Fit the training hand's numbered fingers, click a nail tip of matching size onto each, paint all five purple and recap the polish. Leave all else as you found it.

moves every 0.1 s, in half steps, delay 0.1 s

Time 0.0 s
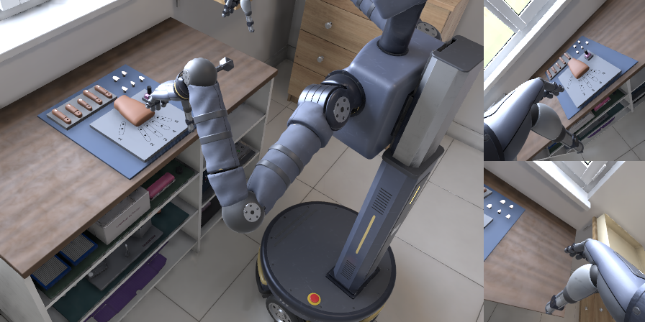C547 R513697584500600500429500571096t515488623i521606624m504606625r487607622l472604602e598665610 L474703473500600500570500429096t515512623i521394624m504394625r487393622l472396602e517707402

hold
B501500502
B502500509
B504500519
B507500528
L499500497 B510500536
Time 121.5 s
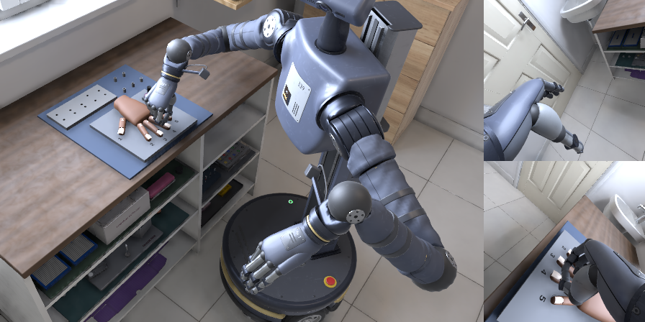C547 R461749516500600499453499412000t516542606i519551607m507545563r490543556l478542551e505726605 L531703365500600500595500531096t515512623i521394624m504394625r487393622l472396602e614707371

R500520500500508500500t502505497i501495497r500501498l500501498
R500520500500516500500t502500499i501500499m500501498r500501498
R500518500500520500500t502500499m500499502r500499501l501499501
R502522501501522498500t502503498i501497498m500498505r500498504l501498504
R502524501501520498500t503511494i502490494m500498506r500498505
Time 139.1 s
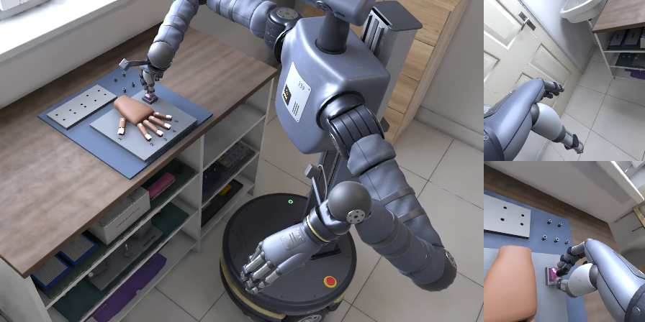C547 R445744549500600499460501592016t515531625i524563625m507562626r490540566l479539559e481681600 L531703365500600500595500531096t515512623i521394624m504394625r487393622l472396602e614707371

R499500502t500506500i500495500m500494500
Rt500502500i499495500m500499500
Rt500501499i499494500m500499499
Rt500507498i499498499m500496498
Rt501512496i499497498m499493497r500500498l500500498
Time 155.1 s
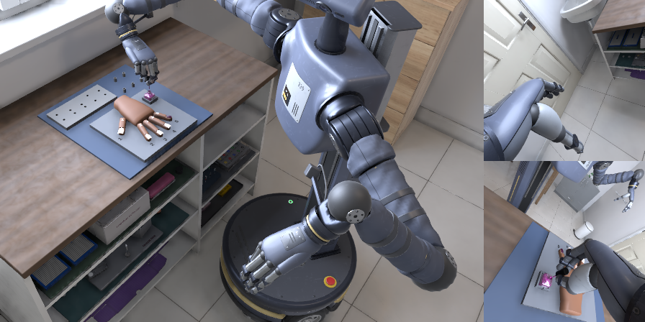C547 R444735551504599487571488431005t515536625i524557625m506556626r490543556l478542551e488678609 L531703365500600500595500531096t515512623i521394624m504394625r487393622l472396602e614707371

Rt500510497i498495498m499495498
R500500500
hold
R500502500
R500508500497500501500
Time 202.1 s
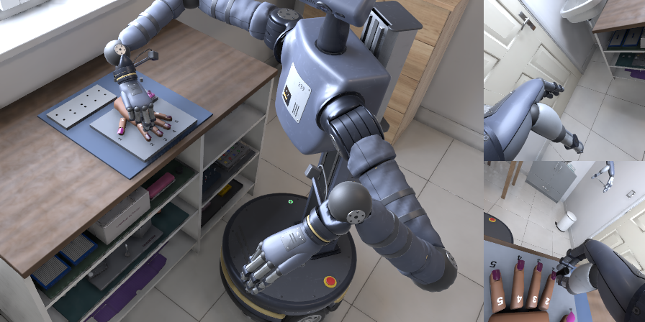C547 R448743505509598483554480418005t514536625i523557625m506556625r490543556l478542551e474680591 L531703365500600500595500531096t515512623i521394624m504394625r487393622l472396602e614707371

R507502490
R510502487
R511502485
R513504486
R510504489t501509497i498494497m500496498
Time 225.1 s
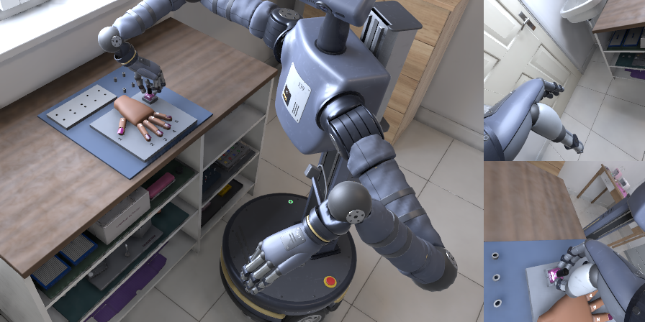C547 R444745550497600499598503520018t515530625i523563625m506564625r490540566l479540559e476676593 L531703365500600500595500531096t515512623i521394624m504394625r487393622l472396602e614707371

hold
hold
Rt500506500i500496500m500495500
hold
Rt500506500i500496500m500494500
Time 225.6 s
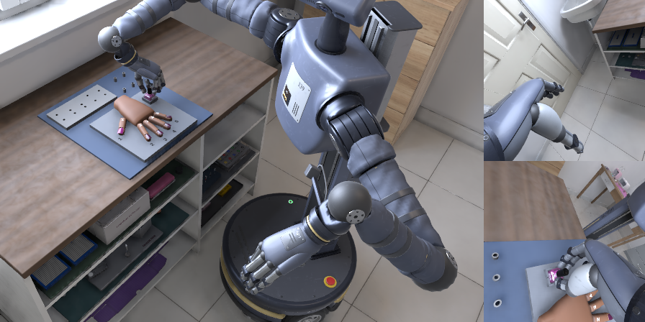C547 R444745550497600499598503520013t515533625i523561625m506561626r490540566l479540559e476676593 L531703365500600500595500531096t515512623i521394624m504394625r487393622l472396602e614707371

Rt500506500i500495500m500494500
Rt500501499m500499499
Rt500505498i500499499m500498498
Rt501513495i499497498m499495497r500500498l500500499
Rt501516495i499495498m499493498r500500497l500500497
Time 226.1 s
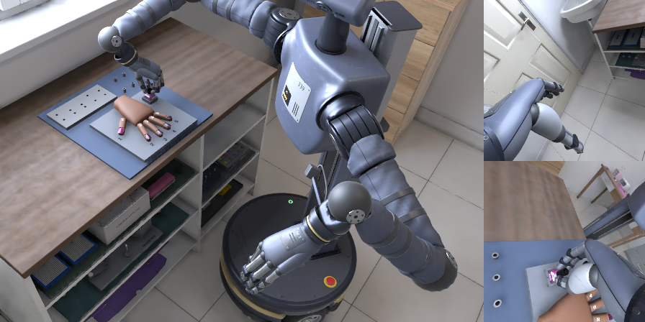C547 R444745550497600499598503520007t515536625i524558625m507558625r490540566l479540559e476676593 L531703365500600500595500531096t515512623i521394624m504394625r487393622l472396602e614707371

R500500500500508500500m499493497r500500497
R500500500500524500500t501512496i499493498m500493497r500500497l501501498
R500500500498542499500r500500497l501501498
R500500500498560499500r500500497l501501498
R501500503498576499500e530506540
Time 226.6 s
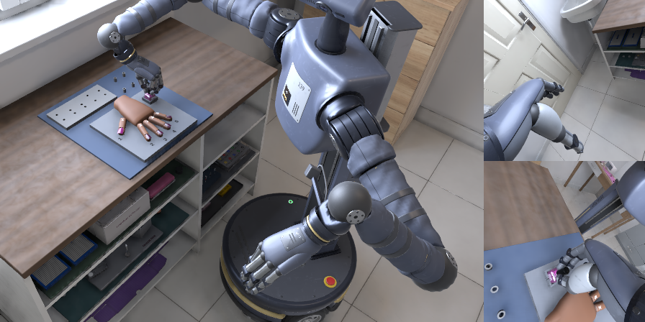C547 R444745550497600499600503497005t515538624i524558625m506557625r490540561l479541555e477677595 L531703365500600500595500531096t515512623i521394624m504394625r487393622l472396602e614707371

R501500503496590498500t501512496r500500497l500500498
R501500503496598500500t501513496e552502560
R501500503496600500500t502515494i498492497m500492496r500501497l500500498
R502500501496600500500t502517494l500501498
R502500501496602498500i498491497m499491496
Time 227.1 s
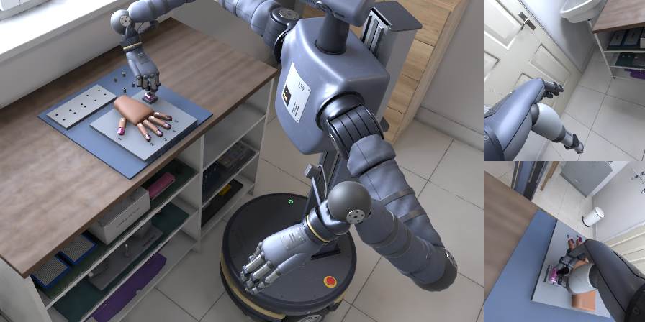C547 R444745550497600499561501421004t515538624i524558625m507557625r490541557l479541552e489678609 L531703365500600500595500531096t515512623i521394624m504394625r487393622l472396602e614707371

R503500504496602498500t502517494r499501499
R504500502496600500500
R502500501497596501500
R502500501497586501500r500502499
R503500499497578501500
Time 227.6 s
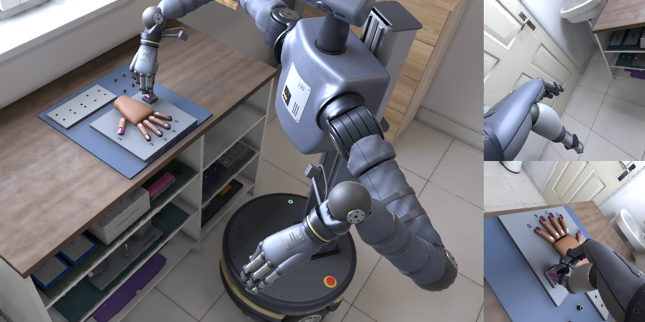C547 R445745551498600499472499404004t515538624i524558625m506557625r490542556l478542551e508682623 L531703365500600500595500531096t515512623i521394624m504394625r487393622l472396602e614707371

R503500499497574501500
R503500499498570499500
R503500499498570499500
R501500498498572499500
R501500498498572499500
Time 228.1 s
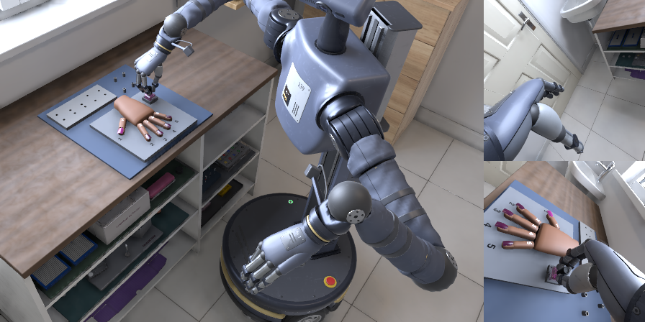C547 R445745550497600499418497443004t515538624i524558625m506557625r490543556l478542551e516683626 L531703365500600500595500531096t515512623i521394624m504394625r487393622l472396602e614707371

R500500500497574501500
R498500499497576501500e455488479 Le502500501
R499500497496574498500
R500500500498568499500t504516494i497490496
R501500498498560499500t504515495i498492497
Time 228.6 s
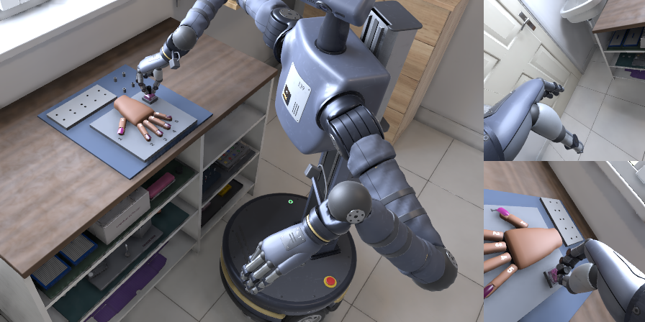C547 R445745550497600499400497508004t513539624i524557625m506557625r490543556l478542551e507681622 L531703365500600500595500531096t515512623i521394624m504394625r487393622l472396602e614707371

R501500498498552499500t505513496m500492497
R500500500499548497500t505515495m500491496
R500500500499544497500t506517493i498491496m500490495e455488463
R500500500498542499500
R502500501500540500500t507517494
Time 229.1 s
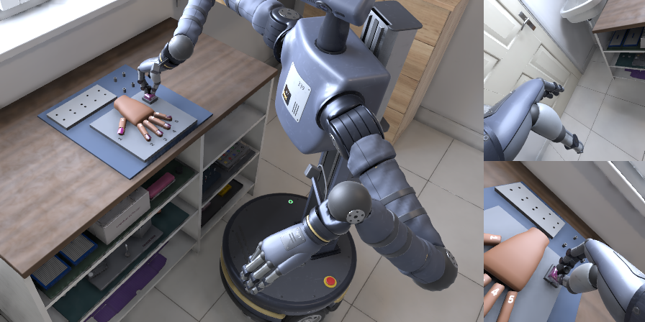C547 R445745550497600499414498552003t512539624i524556625m506558626r490543556l478542551e494679613 L531703365500600500595500531096t515512623i521394624m504394625r487393622l472396602e614707371

R502500501500536500500m499489495
R500500500498532499500
R502500501499526497500t506517493i498495498m499490495
R502500501501514498500
hold
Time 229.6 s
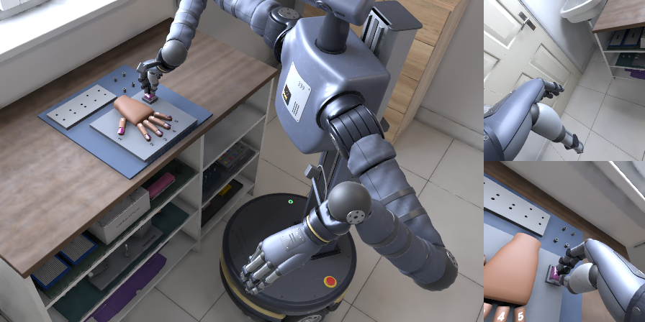C547 R445745549497600499433499574002t510540623i525556624m506558626r490543556l478542551e486679607 L531703365500600500595500531096t515512623i521394624m504394625r487393622l472396602e615707371

hold
R501500503500494500500t506512496i498496498m500492496
R501500503500486500500t502504499i499499500m500497499
R501498503500482500500t500499500i500501500m500501500
R501498503500480500500t500498500i500502500m500502500
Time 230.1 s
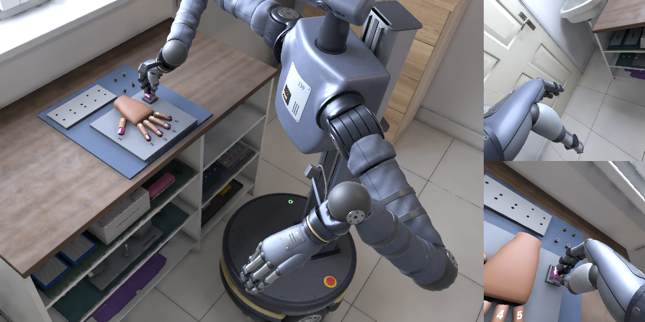C547 R445745549497600499429498570003t509540623i525557625m505559626r490543556l478542551e487679607 L531703365500600500595500531096t515512623i521394624m504394625r487393622l472396602e615707371

R502500501500480500500t501497500i500503500m500503500
R502500501500480500500t501496500i500505500m500503500
R500500500500482500500t503486501i500514501m500511500r500498504l500498504
R499500502500484500500t504484501i500520501m501516499l500499503
R500500500500488500500t504487501i499513501m501511499r500498507l500498506
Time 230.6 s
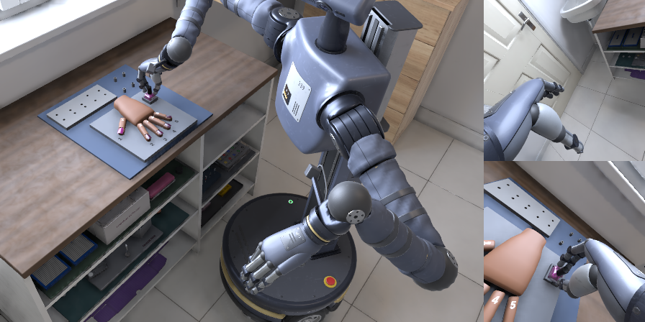C547 R445745550497600499417498556024t511529624i525568625m505569626r490542558l478540553e491679611 L531703365500600500595500531096t515512623i521394624m504394625r487393622l472396602e615707371

Ri499503500m501503499r500500504
R500498500t502497500r500500504l500500503
Rl501500502
Rr500500502
hold
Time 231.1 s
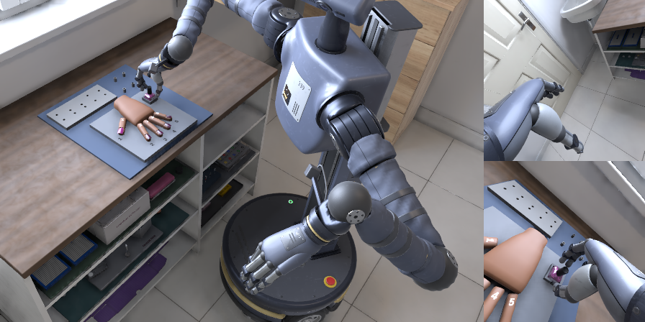C547 R445745550497600499415498553040t515520624i524575625m506575625r490541564l478539558e492679612 L531703365500600500595500531096t515512623i521394624m504394625r487393622l472396602e615707371

Rr500499501l500500501
Rr500499501
hold
hold
hold
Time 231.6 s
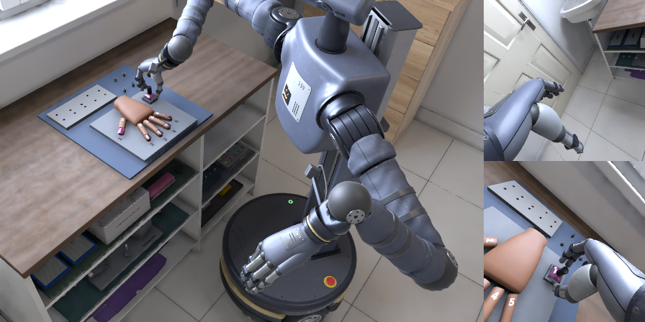C547 R445745550497600499415498553040t515520624i524575625m506575625r490540566l478539559e492679612 L531703365500600500595500531096t515512623i521394624m504394625r487393622l472396602e615707371

hold
hold
hold
hold
hold
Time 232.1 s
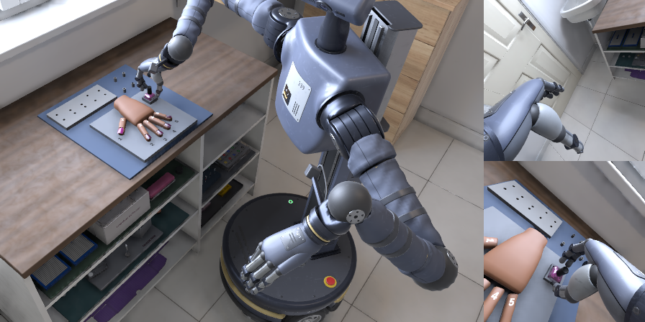C547 R445745550497600499415498553040t515520624i524575625m506575625r490540566l478539559e492679612 L531703365500600500595500531096t515512623i521394624m504394625r487393622l472396602e615707371

hold
hold
hold
hold
hold
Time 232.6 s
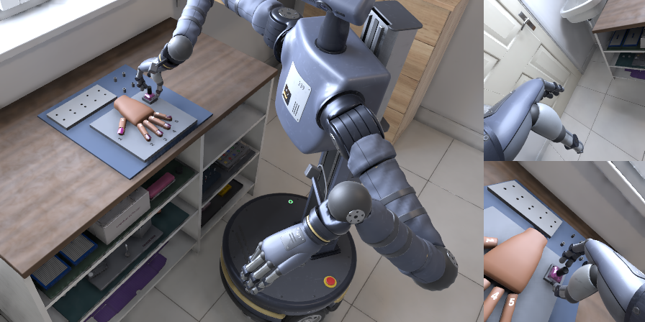C547 R445745550497600499415498553040t515520624i524575625m506575625r490540566l478539559e492679612 L531703365500600500595500531096t515512623i521394624m504394625r487393622l472396602e615707371

hold
hold
R500488500t500496500i500503500m500503500
R500474500t500487500i500512500m500512500
R502460501t500486500i500514500m500514500e504482500
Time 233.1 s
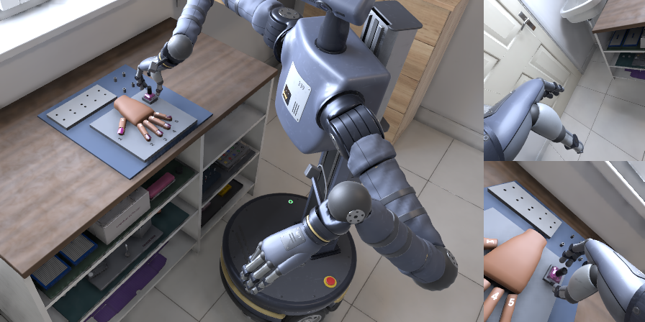C547 R445743550497600499415498553045t515517624i524577625m506577625r490540566l478539559e492679612 L531703365500600500595500531096t515512623i521394624m504394625r487393622l472396602e615707371

R504446502
R511422501
R522406499
R546410497
R562424494
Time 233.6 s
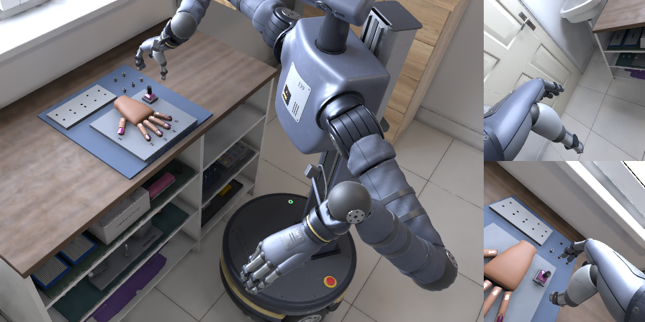C547 R449723550497600499415498553069t515505624i524589625m506589625r490540566l478539559e495674614 L531703365500600500595500531096t515512623i521394624m504394625r487393622l472396602e614707371

R556446493
R539468496
R519486498
hold
hold
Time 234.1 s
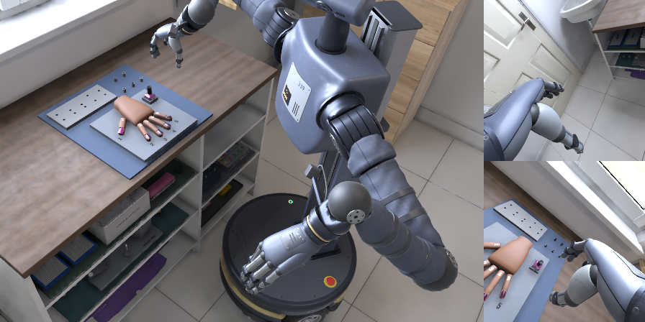C547 R460713549497600499415498553069t515505624i524589625m506589625r490540566l478539559e497671615 L531703365500600500595500531096t515512623i521394624m504394625r487393622l472396602e614707371

R500500500
hold
hold
hold
hold
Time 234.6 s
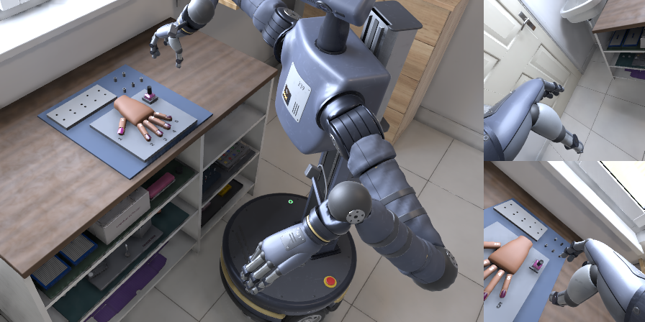C547 R460713549497600499415498553069t515505624i524589625m506589625r490540566l478539559e497671615 L531703365500600500595500531096t515512623i521394624m504394625r487393622l472396602e614707371

hold
hold
hold
hold
hold
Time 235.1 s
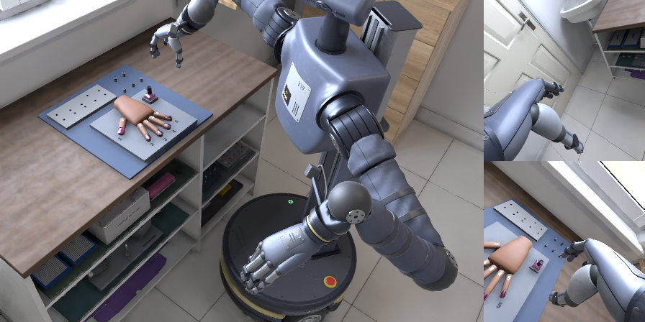C547 R460713549497600499415498553069t515505624i524589625m506589625r490540566l478539559e497671615 L531703365500600500595500531096t515512623i521394624m504394625r487393622l472396602e614707371

hold
hold
hold
hold
hold
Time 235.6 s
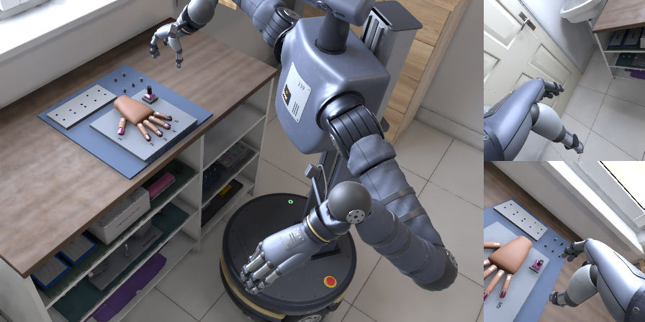C547 R460713549497600499415498553069t515505624i524589625m506589625r490540566l478539559e497671615 L531703365500600500595500531096t515512623i521394624m504394625r487393622l472396602e614707371

done
